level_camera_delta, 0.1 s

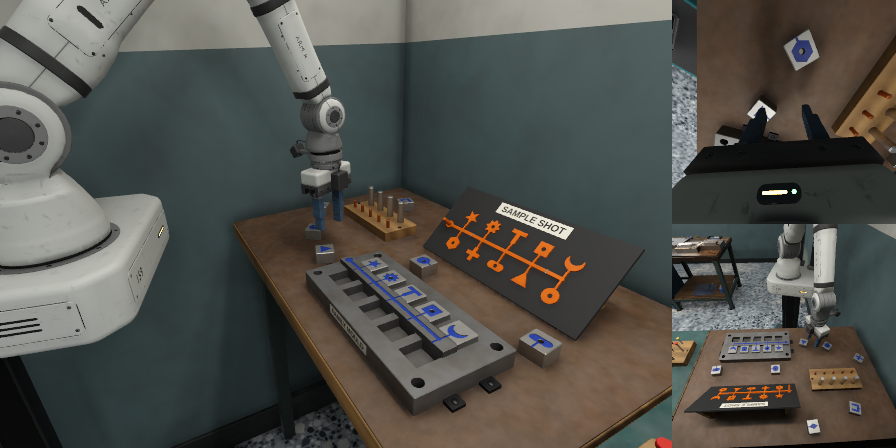R -28 327 781, 1 100 0, 62 0 78, 51. Base. Camera 400, -2 40 92, 100 4 0

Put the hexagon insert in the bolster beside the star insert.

R473502551501467500500 B500500500
